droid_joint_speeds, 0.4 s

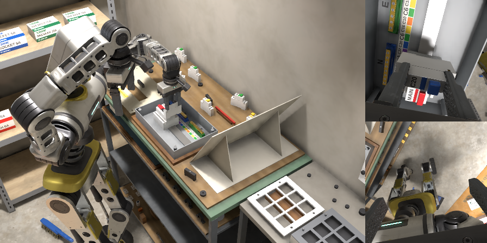R joints 168 28 -122 80 -27 115 -133, 297 -167 533, 0 0 -100, 0 -100 0, 110. L joints 64 72 -54 130 91 -103 10, 325 280 159, 0 0 -100, -71 -70 0, 44. Torso joints 466. Base. Camera 664 -1083 1281, -16 74 -66, 98 19 -3

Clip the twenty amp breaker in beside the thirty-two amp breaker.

[0.00, 0.00, 0.00, 0.00, 0.00, 0.00, 0.00, 0.00, -0.30, 0.01, -0.24, -0.01, -0.41, 0.36, -0.06, 0.69, 0.000, 0.000, 0.000, 0.000]
